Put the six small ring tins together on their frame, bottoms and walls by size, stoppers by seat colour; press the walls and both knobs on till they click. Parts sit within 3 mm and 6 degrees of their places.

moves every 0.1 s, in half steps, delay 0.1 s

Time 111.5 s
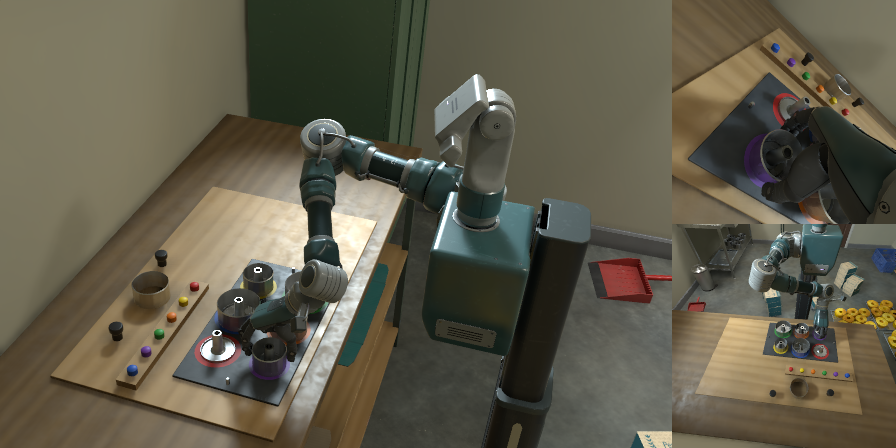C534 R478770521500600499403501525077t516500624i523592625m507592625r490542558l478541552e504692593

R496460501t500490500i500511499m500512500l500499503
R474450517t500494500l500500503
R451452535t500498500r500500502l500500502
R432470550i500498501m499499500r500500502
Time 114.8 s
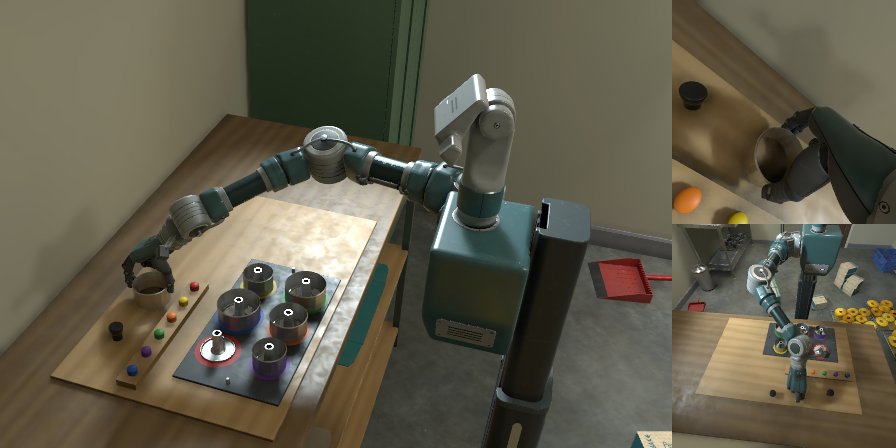C534 R407771572500600500403500525075t515502625i523592626m506592625r490540565l478539559e505699596

Rt506566478i498466496m500467492r500500497l501501497
Rt506565478r500500497l501500498
R503500499l500500498
R505480497r500500497l500500498
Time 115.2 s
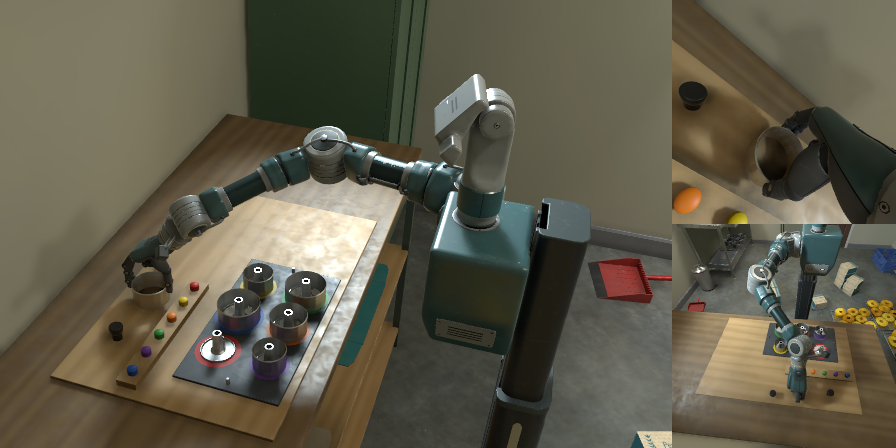C534 R407771572500600500403500525074t515503625i524592626m506591625r490540561l479540555e505699596

R509454492
R525428474r500501497l500501498
R544422455
R562440438502500501500
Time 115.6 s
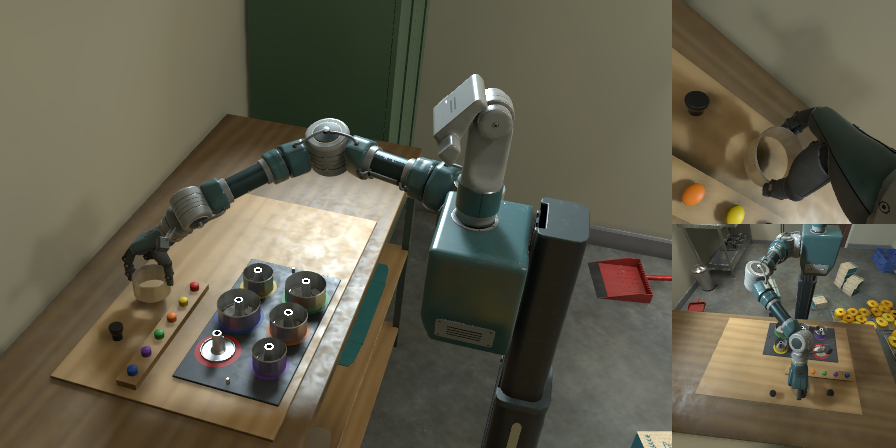C534 R410762570500600500403500525074t515503625i524592626m506591625r490540558l479540553e507693599

R574464425r499501499l500501499
R580484421
R581494419
R581500419r500501499l500501499
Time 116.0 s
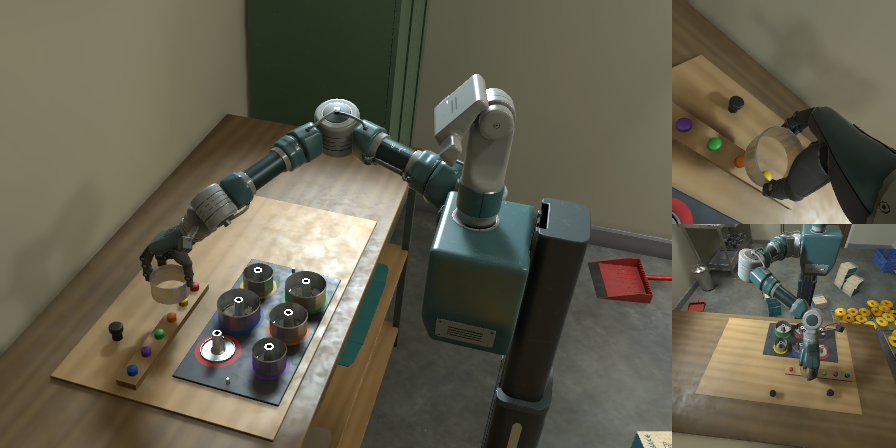C534 R424753555499600501403499525074t515503625i524592626m506591625r490541557l478541552e510685602

R581498419
R583500417e490484480
R578504420
R556522442
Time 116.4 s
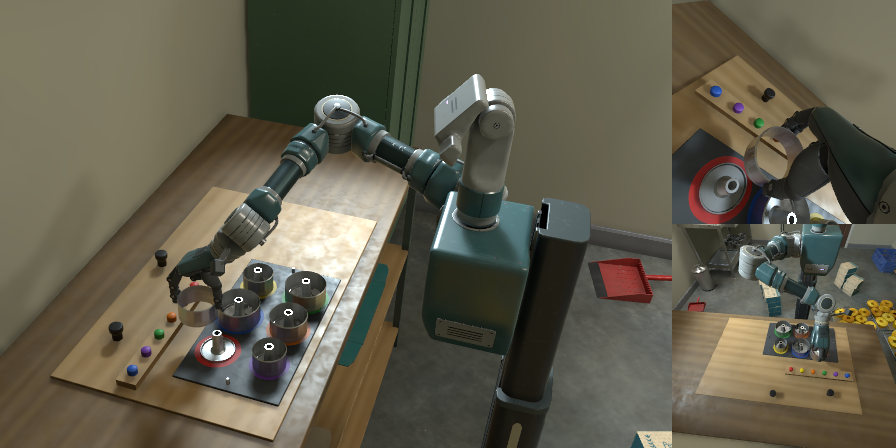C534 R444753536499600500403499525074t515503625i524592626m506591625r490542556l478542551e508681598

R534544465
R516552484
R506544494
R503526499
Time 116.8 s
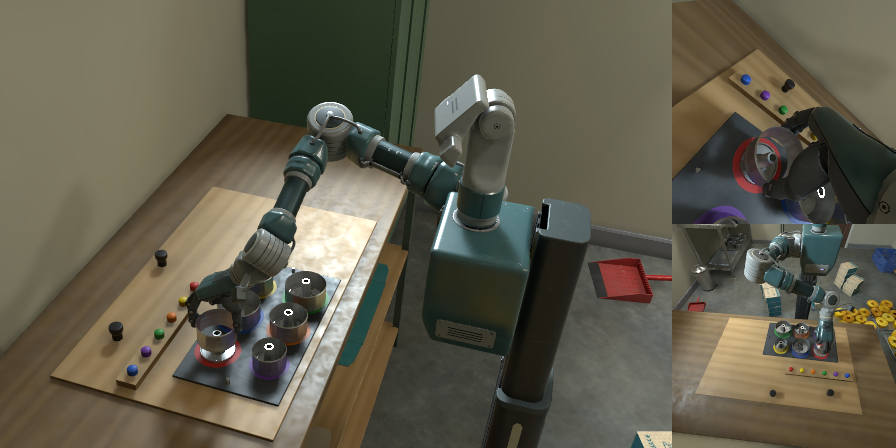C534 R451761530499600500403499525074t515503625i524592626m506591625r490542556l478542551e506685595

hold
hold
hold
R498504499498500499500
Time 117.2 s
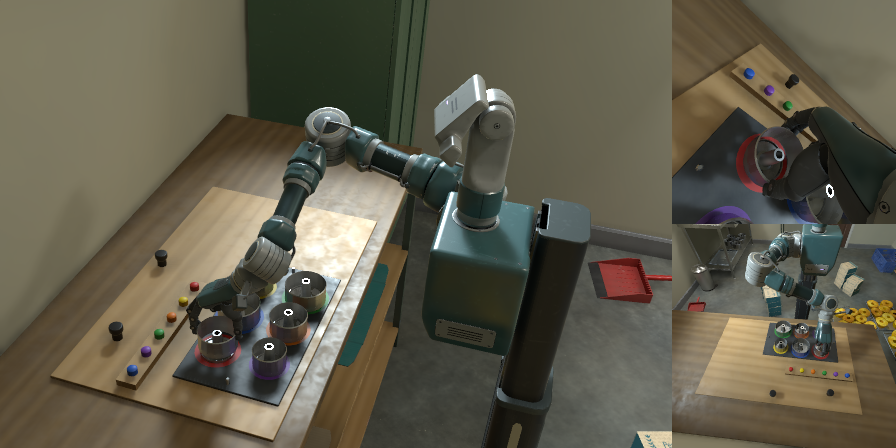C534 R451765530500600500403500525074t515503625i524592626m506591625r490542556l478542551e505687595

R497508501
R500514500498500499500
R501516498
R501516498
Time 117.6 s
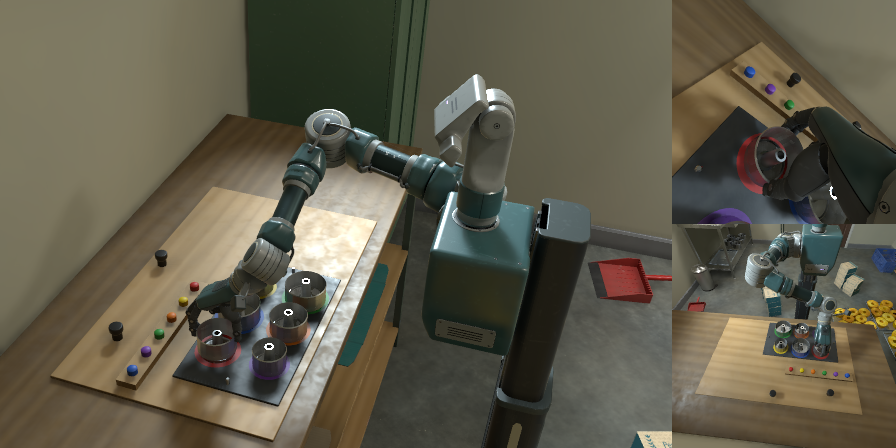C534 R450767530500600499403500525074t515503625i524592626m506591625r490542556l478542551e505688596

R501514498
R501516498
R501520498
R503528499
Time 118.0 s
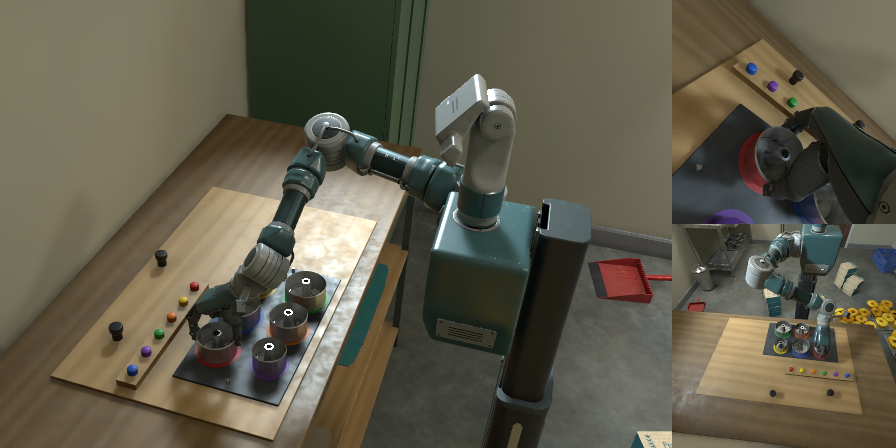C534 R450769530500600499403500525074t514503625i524592626m506591625r490542556l478542551e505690595

R503534499
R503534499
R503532499
R503520499
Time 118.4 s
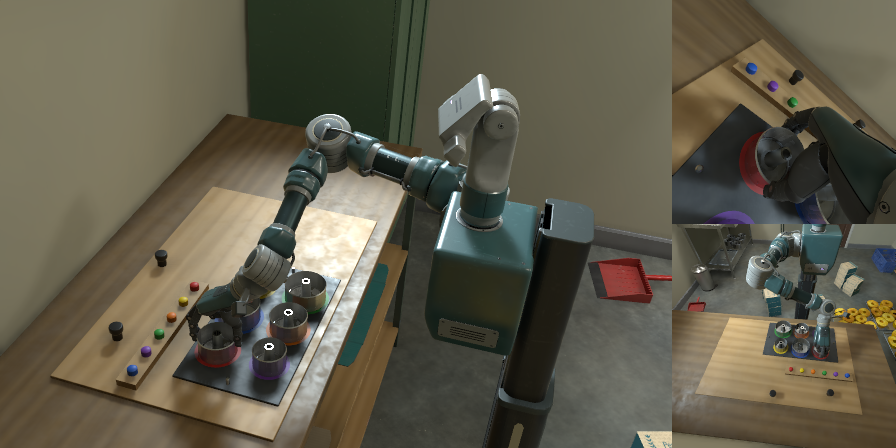C534 R450770530499600499403499525074t513502624i524591626m506590624r490542556l478542551e505691595

R503510499
R503502499
R503496499
R503494497
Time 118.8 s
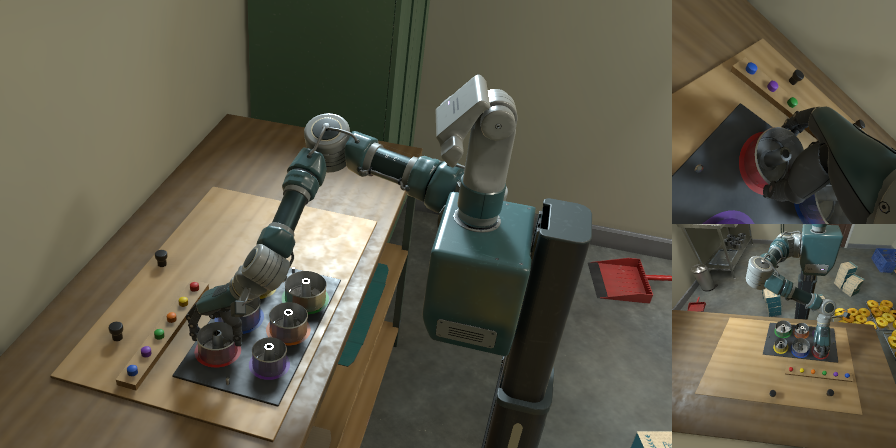C534 R450770530500600499403500525074t514502624i524591626m506590625r490542556l478542551e505691595

hold
hold
R503498497t503536496i499483500m500483498
Rt500499500i500499500m500499500
Ri500501500m500501500
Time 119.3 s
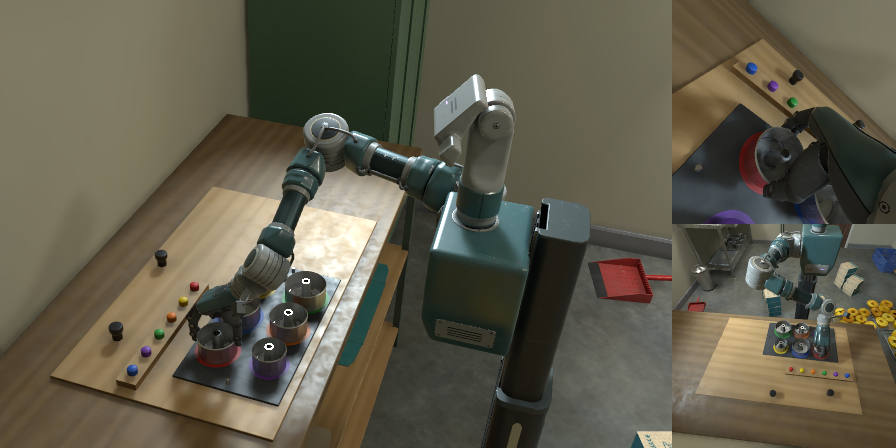C534 R450769530499600499403500525075t514502624i524592626m506591625r490542556l478542551e505690595

Rt500498500i500501500m500501500
Rt500499500i500501500m500501500
Rt500498499i500502500m500502500
Rt501493499i500509500m500507500r500500503l501498502
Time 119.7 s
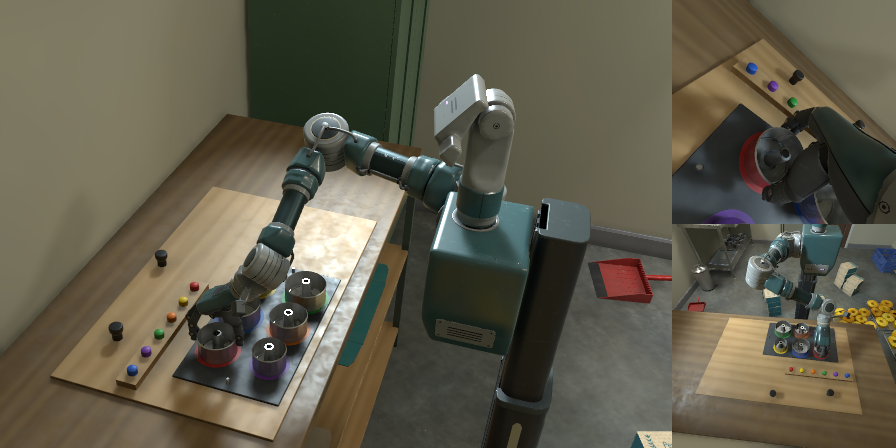C534 R450769530500600499403500525081t514499624i524594626m506594625r490542556l478542551e505690595

R503498497t501490499i500510499m500514500r500499504l500499502
R503486499i500508498m500511500r500498507l500499504
R503472499m500505500l500499503
R503454499t501500501m500499500r500500504l501498505
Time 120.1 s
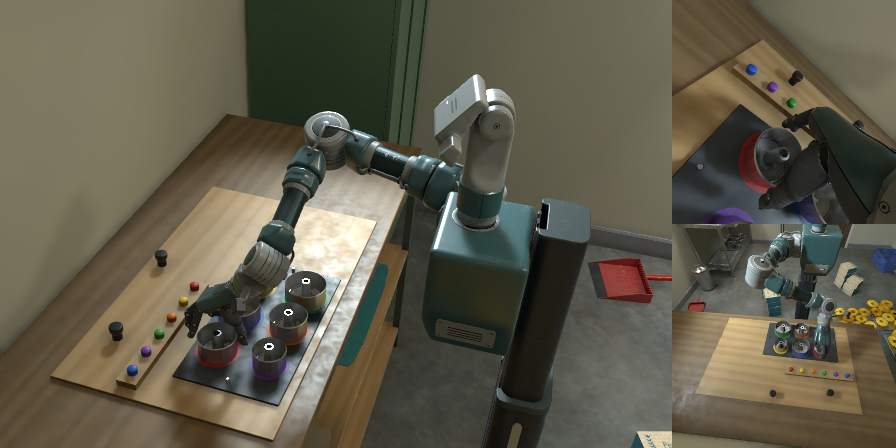C534 R450767530500600499403500525096t514489623i524602626m506607625r490540562l478541554e505689595

R503444499m500497500r500500502
R501448498i500503499r500500502l501499503
R501458496i500502499r500500502l500500502
R501476496t500501500
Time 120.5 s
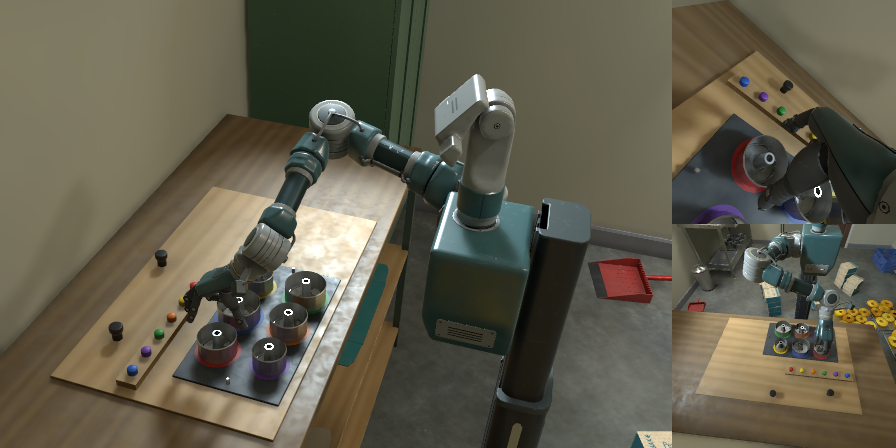C534 R451757530500600499403500525096t515490624i524602626m506604625r490540565l479539558e507683597

hold
R501498498
hold
R499498497t500506501i500502499m500497500
R480500502t500511501i500497499m500491500
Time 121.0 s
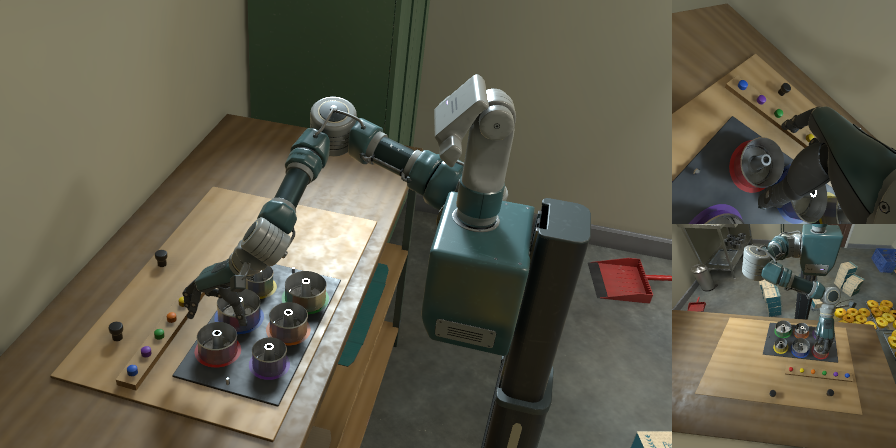C534 R451754530500600499403500525096t515490624i523599626m506604625r490541566l478539559e507682597

R458500506t500514500i500493499m500487500
R433500512t500512500m500487500
R415502515502500501500t500511500i501492499m500488500
R406508518t499513500i500489500m500488500
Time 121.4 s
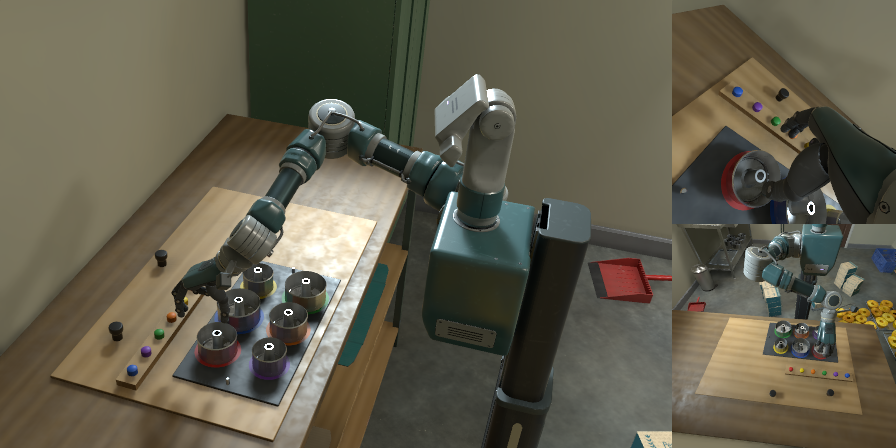C534 R442754532500600499403501525072t516505624i523592626m506591625r490541566l478539559e506683595

R409516517t500513500i500488500m500488500
R426532514501500503500t500510500i500488500m500489500
R448548511t500502500i500490500m500495500
R472550504t500502500i500495500m500496500
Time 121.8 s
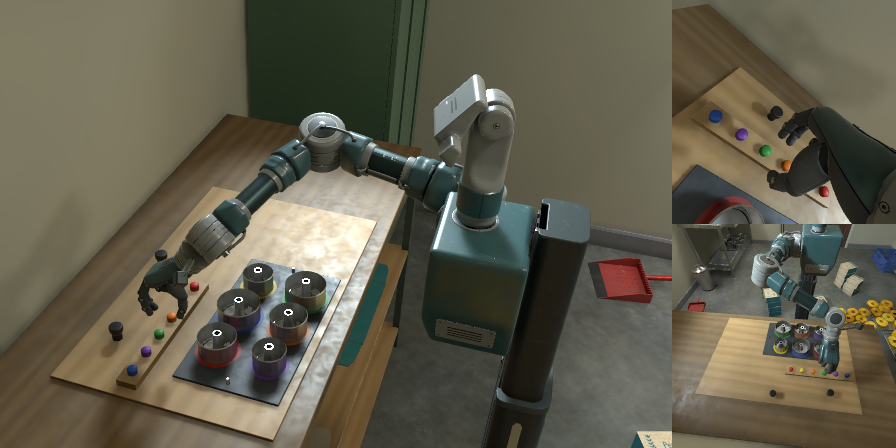C534 R423758536501600500403501525043t515519624i524579626m506576625r490541566l478539559e502688589

R489540501t500504499i500497499m500497499
R499522497t502523494i499490498m500488497r500500498l501500498
Rt500504500i500497500m500498500r500499500l501500500
Rt499494501i500502501m500503501
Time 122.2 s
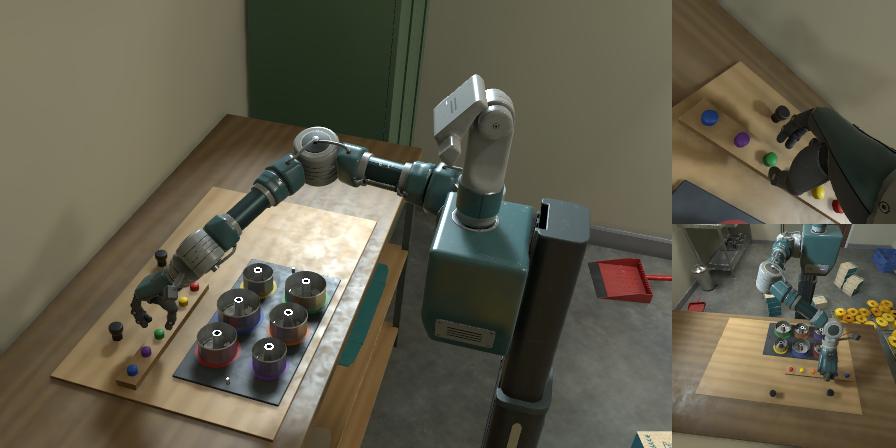C534 R418767537500600500403500525028t516527623i523571625m506569624r490541566l479539559e500694586

Rr500500501l500500501
R503500499t500499501i500498500m500498501
R502512501t500504500i500495500
R500524500t500506500i500495500m500495500
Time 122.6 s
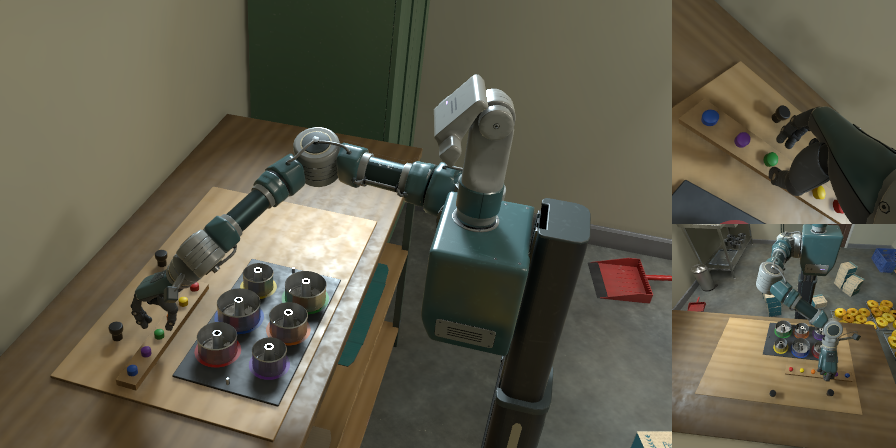C534 R418767537500600500403500525034t515523624i523571625m506571625r490540566l479539559e500694586

R501526498t500505500i500495500m500495500
R501522496t500504500i500495500m500495500
R503514499t500504500i500495500m500495500
R503504499t500499500i500495500m500495500
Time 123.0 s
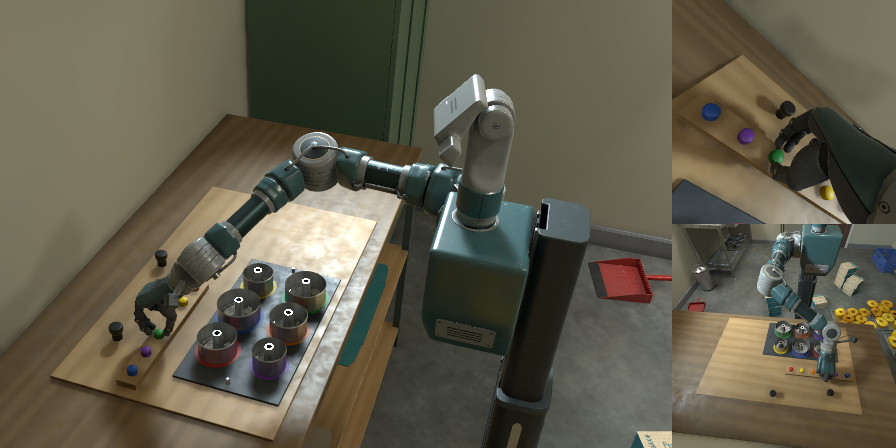C534 R418772537500600500403500525020t515529624i523564625m506564625r490540566l479539559e500697585

Ri500495500m500495500
Ri500499500m500495500
Rm500495500
Rm500495500
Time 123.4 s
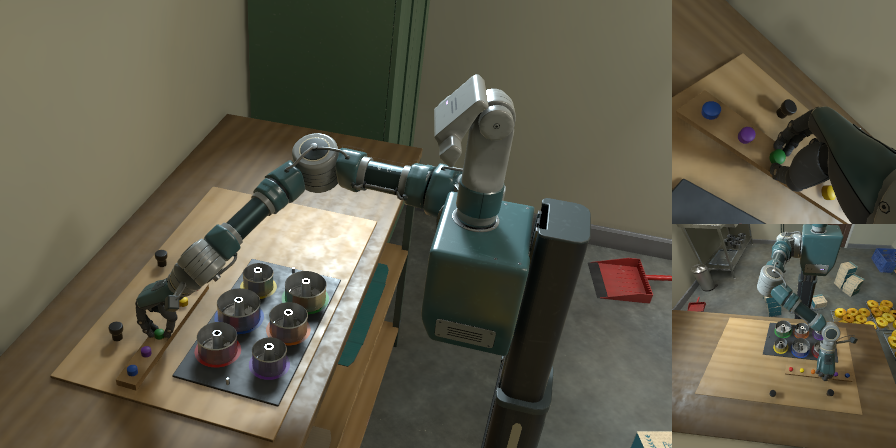C534 R418773537500600500403499525016t515528624i524560626m506558626r490540566l479539559e500697585

Rt501506499i500496499m500498499
R503496497t501515496i499492498m500495497r500500497l500500498
R503478497t502522493i498489496m500492495
R504456499500502500500r500500497l501500497
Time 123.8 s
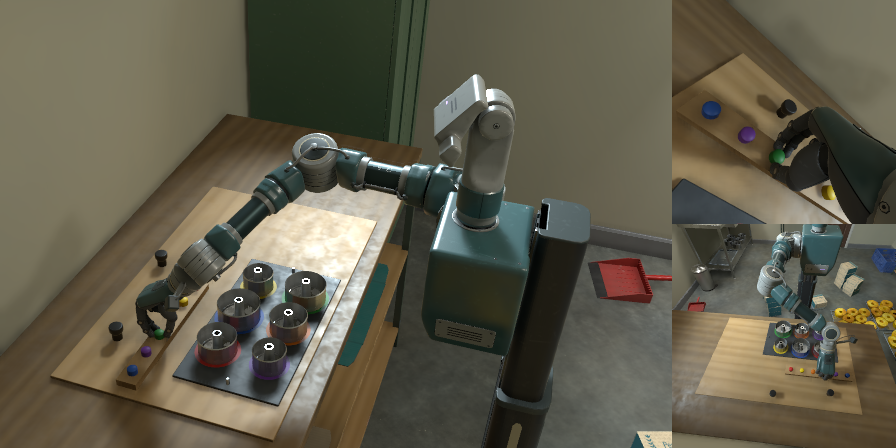C534 R418773537500600500403500525013t515530624i524559626m506556625r490540566l479539559e500697585

R520436509500506500500t501516495i498491496m499493496r500500497
R541428517500512500500i499491497m499493496r500500497l501501497
R566440530500520500500t501517495i499490497r500500497e526448542
R585462537500526500500t502519494i498489496m500492496r500500497l500500498
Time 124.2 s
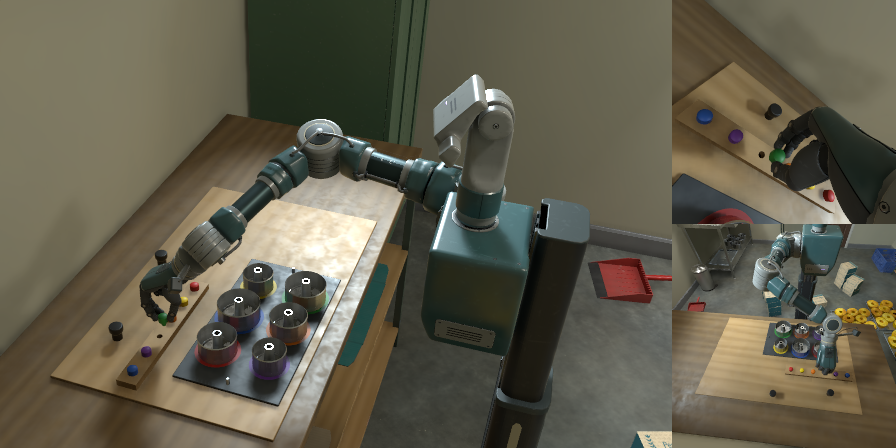C534 R423760539499600500404499529012t515531624i523559625m506556625r490540561l479539556e502689590

R594480542501530498500t502521493i497487496m500491496l500500498
R594492542501530498500t502522492i497487495m500491495r500501497l500500498
R595500543501530498500l500501498
R595500543501530498500
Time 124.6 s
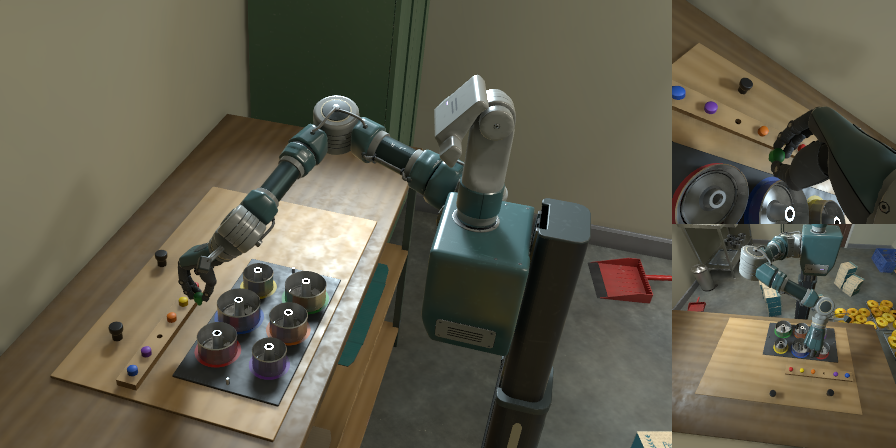C534 R442755548499600500413499549011t515531624i524559626m506556625r490540558l479540553e510682601

R596500541501530498500
R598502542503530499500r499501499l500501499
R597502544503530499500
R595500543501532498500
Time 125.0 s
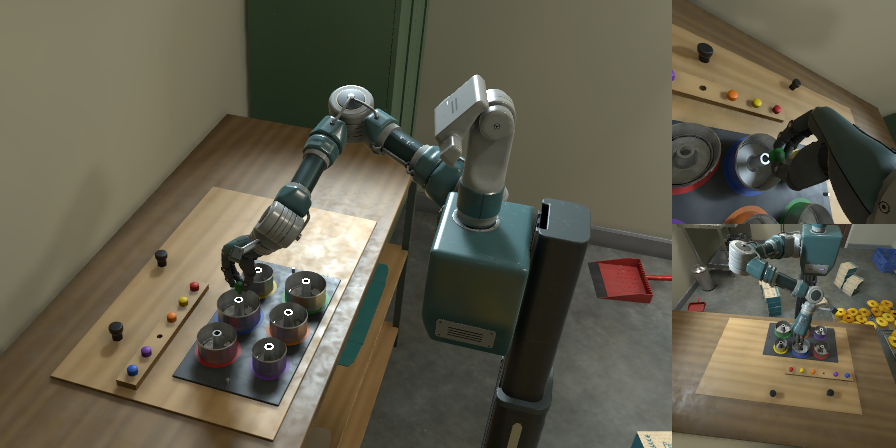C534 R462755558499600500425499567011t515532624i524560626m506556625r490541557l479541551e518680611

R595500543501532498500r500502499
R594502542501530498500
R587502538501526498500
R574502532501524498500
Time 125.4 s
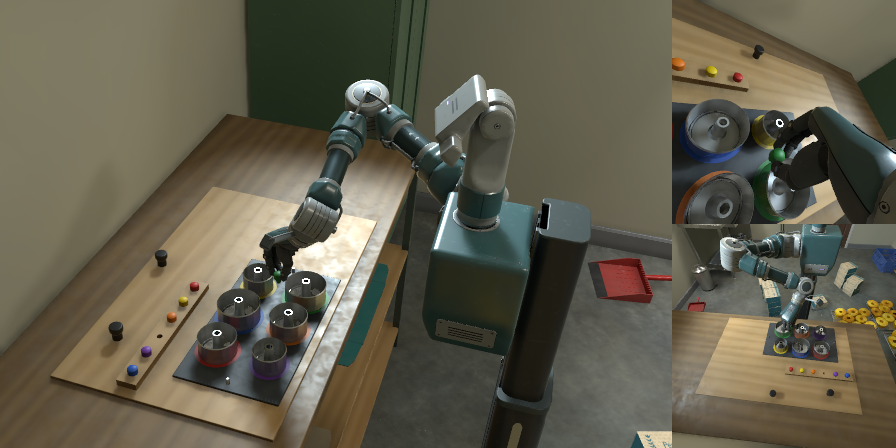C534 R485755569499600500444499583011t515532624i524560626m506556625r490543556l478542551e530681621

R552508521501518498500
R530514510501510498500
R514512502t502518494i498488495m499492496e505500504
R504504499t501514496i498489496m500494497
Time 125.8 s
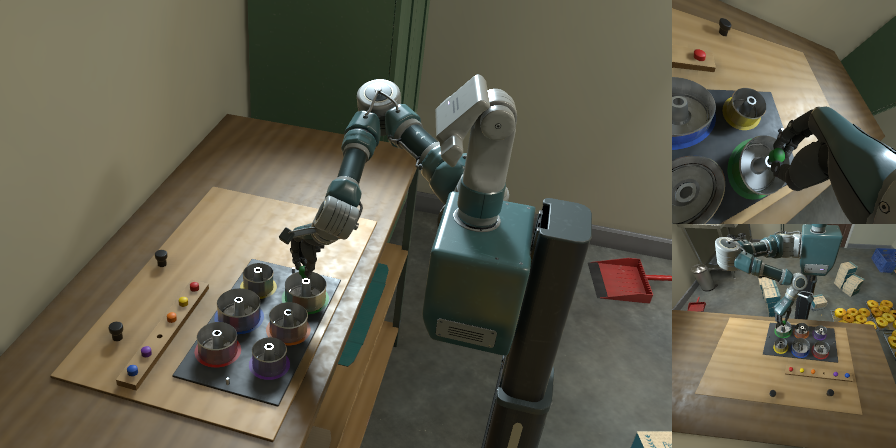C534 R494757573499600500454500589011t515532624i524560626m506556625r490543556l478541551e533683623

hold
hold
R503506499502500501500
R504512499503500503500
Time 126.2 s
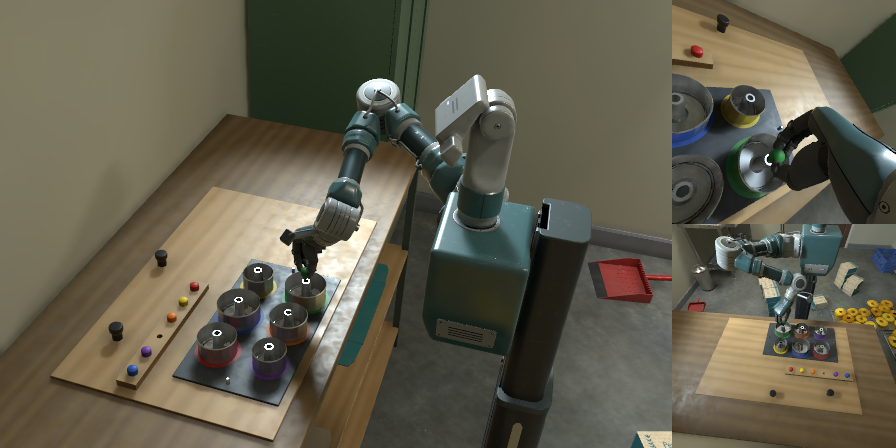C534 R495757574500600500454500589012t515531624i524559625m507556625r490543556l478541551e533682623

R504514499504500501500
R503514499502500501500
R503518499
R503522499
